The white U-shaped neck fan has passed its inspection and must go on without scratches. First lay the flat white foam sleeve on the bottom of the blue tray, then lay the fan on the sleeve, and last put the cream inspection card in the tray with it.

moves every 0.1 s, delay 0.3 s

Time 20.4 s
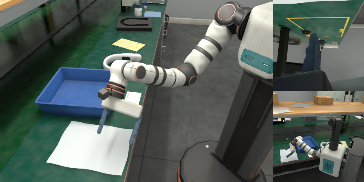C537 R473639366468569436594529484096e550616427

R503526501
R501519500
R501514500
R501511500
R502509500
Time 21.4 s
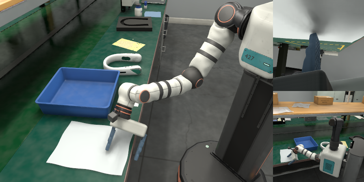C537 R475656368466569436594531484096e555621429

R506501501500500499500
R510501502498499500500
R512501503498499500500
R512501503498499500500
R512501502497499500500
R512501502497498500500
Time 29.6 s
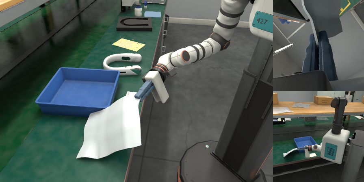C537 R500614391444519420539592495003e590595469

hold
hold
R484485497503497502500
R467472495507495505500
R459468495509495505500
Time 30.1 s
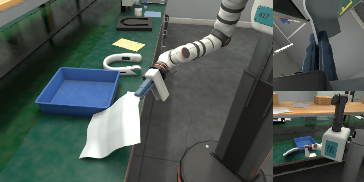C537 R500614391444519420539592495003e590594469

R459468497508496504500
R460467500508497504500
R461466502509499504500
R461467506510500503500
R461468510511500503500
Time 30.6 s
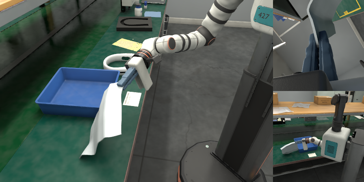C537 R479597390449527418531594512003e566590469

R461470515511501502500
R462471519512502501500
R464473525512502500500
R467476530512502499500
R470479536512502498500
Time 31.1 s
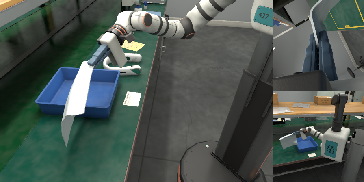C537 R457580397448541425527591531003e545580465

R473482540512502496500
R477486545512502495500
R482491548512502495500
R488495551512502494500
R492498551511503494500
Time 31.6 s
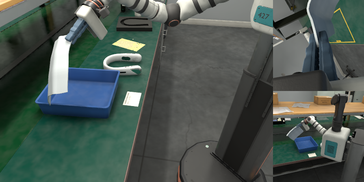C537 R441570417449560438533580550003e531563463

R496501546509502495500
R499502538508502496500
R501501522
hold
R502500499501500500500
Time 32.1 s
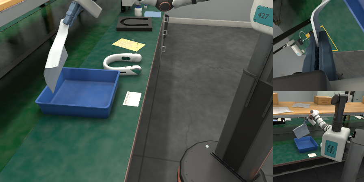C537 R436569441454574450542567561003e526551463

hold
hold
R502500500
hold
R501509500
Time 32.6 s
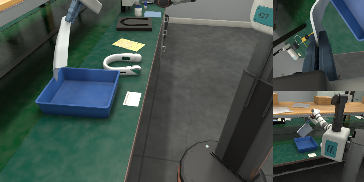C537 R436569445454576453543565563003e526550463

R500527500
R500540500
R501543501
R507540502501499501500
R517535503503497501500
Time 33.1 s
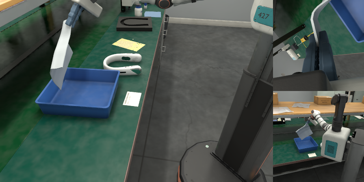C537 R435580445455576453543565563003e527554464

R526529505504496501500
R531524505504495501500
R533521505504494501500
R532521505505494501500
R529523504505493501500
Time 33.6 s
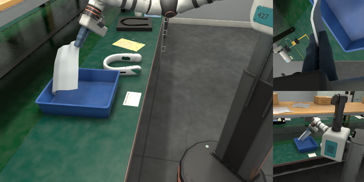C537 R444599447455577455539562568003e537564477

R526524504506493502500
R522525505506494503500
R520526505507494503500
R516527504507495503500
R512527503506496503500
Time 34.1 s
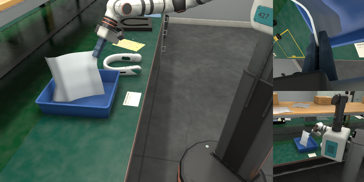C537 R459612450458580458528556578003e548562493

R508525503505496503500
R506524502505497503500
R503523502505498503500
R501522502504499503500
R500522501504499502500
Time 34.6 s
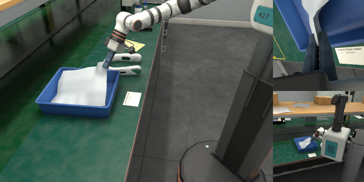C537 R465627452456582463518548586003e554569492

R500522501504499502500
R500521501504499503500
R499521501503499503500
R500516501503500502516
R500507500
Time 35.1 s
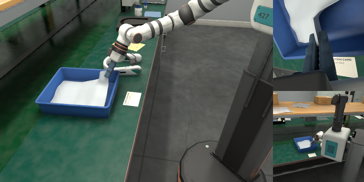C537 R464639453453582468513542590003e556578484

hold
R501499500500500500500
hold
hold
hold
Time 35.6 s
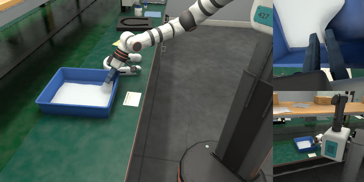C537 R464643453452582470512540591022e556580480

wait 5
R504491502
R507484504
R508482504
R508482506501500500505
R507481520507498498500
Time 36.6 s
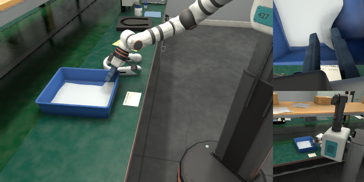C537 R465640455452582470512540591022e557578485

R506482536513496497519
R506491546516495496500
R507501550517494496511
R512512546516493494500
R518520538514493493500
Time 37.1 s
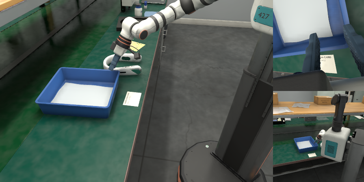C537 R469632472457589484508521597046e556563498

R522524527511493493500
R523522517508494494500
R515513508
R506504502501499499500
hold
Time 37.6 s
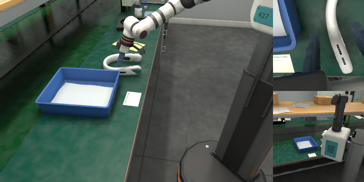C537 R479643488469595498497501600052e558562499

hold
hold
hold
R509510500
R516521501501500500497
R516523501
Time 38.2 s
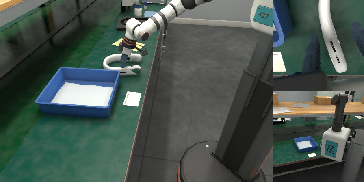C537 R479643488469595499497500600052e558563500

R511521501500499500500
R504517502
R499513501
R499507500
hold
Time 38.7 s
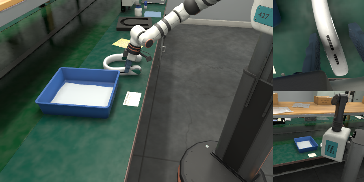C537 R485654489469595499496500600049e563571496

hold
R501499500500500500460
R500499499500500500460
R500500499500500500460
R501500499500500500460
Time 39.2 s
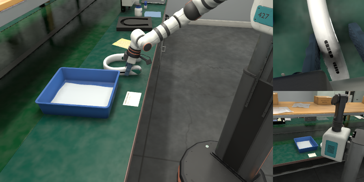C537 R485656490469595499496500600049e563573494

R501499499500501500471
hold
hold
hold
R500493499
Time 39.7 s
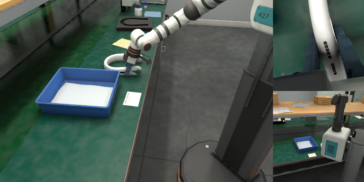C537 R485656490469595499496500600027e563573494

R499485500
R496476501
R493470499
R482467491502500501500
R472466481504501502500
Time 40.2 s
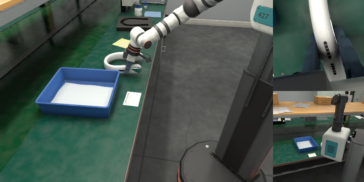C537 R484651490469595498497501600027e562568498

R468466473503501503500
R470468469501502503500
R473471465500502502500
R475473462499502501500
R478473459498501500500
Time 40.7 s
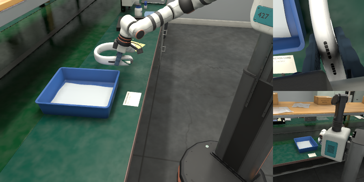C537 R468632478467594502500498600027e554568493

R480473457497500500500
R482473457498500499500
R484473457499500498500
R486472456499500498500
R487471457499500497500
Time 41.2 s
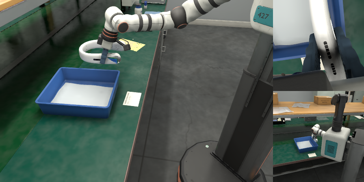C537 R458620458469595499502501600027e542575469

R488470458500500498500
R489468459502499499500
R489468459
R489469460501499502500
R490472465501499504500
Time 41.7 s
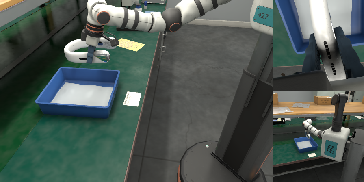C537 R450605435474597499502502600027e531565443

R492476472501500505500
R497485484
R500494495
hold
hold
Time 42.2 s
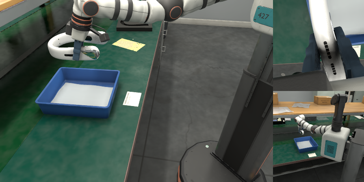C537 R445592417470595500501500600027e528550429

hold
R503498499502499501500
R503499500
R503503500501500500500e500503500
R502508501e499508500
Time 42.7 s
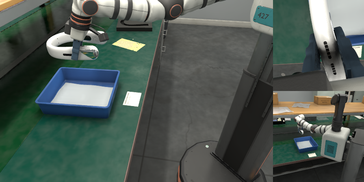C537 R445592417469595500500500600027e528550429

R501513500e500513501
R502517500e500518500
R502521500e500521501
R502525500e500523501
R502524500e500523501
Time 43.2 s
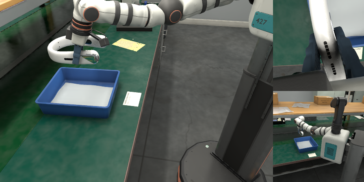C537 R445600418470595500500500600027e528556428

R502521500e500522500
R502520500e500522500
R502520500e500522500
R502520500e500522500
R502521500e500522501
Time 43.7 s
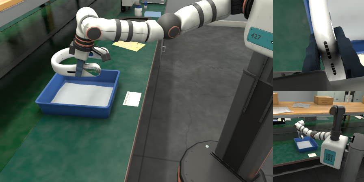C537 R445614418469595500500500600027e528569429

R502521500e500522501
R502520500e500522501
R502519500e500521500
R502520501e500522500
R502521500e500522501
